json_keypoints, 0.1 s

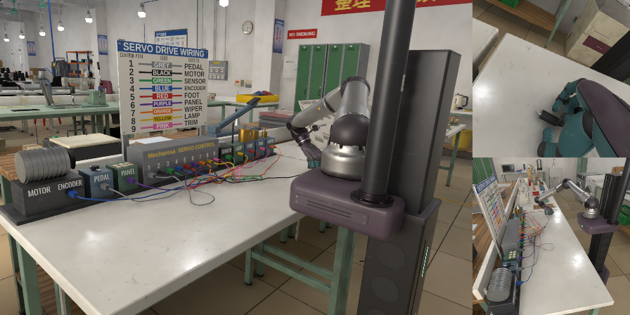R 359 -436 -4, -3 -17 -99, -97 23 -1, 15, tips 17 26 106, 17 68 108, 7 44 74, -10 40 66, -21 39 60. Base. Camera -268 855 403, 63 -74 -25, -75 -66 4
{"arm": {"points": [363.0, -416.0, 113.8, 375.9, -440.3, -4.3, 342.1, -432.1, -4.6], "thumb": [17.3, 26.1, 106.3], "index": [17.1, 68.3, 107.5], "middle": [6.7, 43.5, 74.3], "ring": [-9.8, 39.9, 65.8], "little": [-21.5, 38.7, 59.9]}, "base": [0.0, 0.0, 0.000]}

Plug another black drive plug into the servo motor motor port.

{"arm": {"points": [363.0, -416.0, 112.9, 372.6, -439.5, -5.2, 345.4, -433.0, -5.4], "thumb": [17.3, 31.1, 106.3], "index": [17.1, 63.3, 107.6], "middle": [6.7, 43.5, 74.4], "ring": [-9.8, 39.8, 65.7], "little": [-21.2, 38.6, 60.0]}}
